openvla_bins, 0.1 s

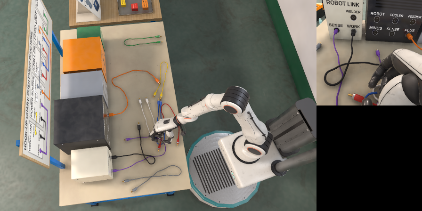R 13 230 1685, -12 76 64, -98 -20 5, 13, tips 24 42 155, 25 91 157, 9 62 105, -14 57 94, -30 55 84. Base. Camera 1683, 3 -38 -93

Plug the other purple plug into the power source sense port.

127 133 132 128 128 128 24 128 128 128 128 128 128 128 128 128 128 128 128 128 128 128 128 128 128
